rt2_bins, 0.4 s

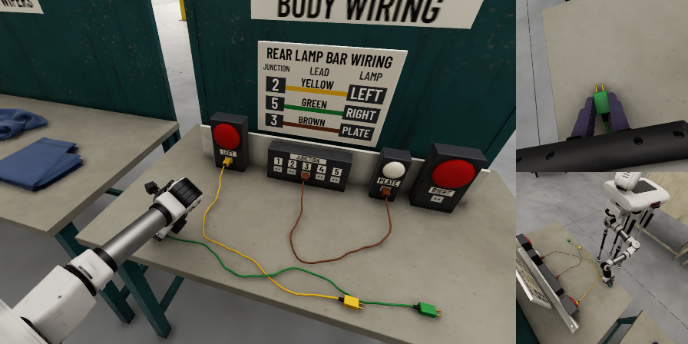R 520 517 17, -7 56 -83, 99 13 0, 21. Base. Camera 246 41 604, 69 38 -62, 48 -88 0

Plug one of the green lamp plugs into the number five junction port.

0 147 107 168 128 128 100 255 128 128 128
